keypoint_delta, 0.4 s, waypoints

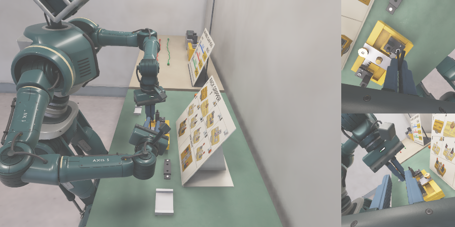R -39 472 697, 5 3 100, 93 37 -6, 24. L -56 534 827, 2 100 1, -93 2 -38, 4. Base. Camera 705, 2 53 85, 100 -5 0

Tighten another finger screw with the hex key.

R501499500499502500499502500 L500501499505500519496501484
